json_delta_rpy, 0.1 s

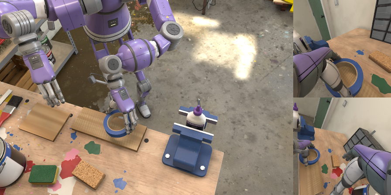R 482 -320 1163, 0 0 -100, 100 0 0, 96, tips 15 -12 123, 21 106 124, 4 106 125, -13 107 122. L 580 -171 969, 17 -39 -91, -92 -39 0, 96, tips 15 15 122, 21 -108 123, 4 -106 125, -13 -101 122. Camera 1063 -197 1793, -54 17 -83, 40 91 -7

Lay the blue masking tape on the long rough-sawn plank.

{"right": {"position": {"x": 0.0, "y": 0.1, "z": 0.0}}, "left": {"position": {"x": 0.1, "y": 0.4, "z": -0.8}, "grip": 0.96}}
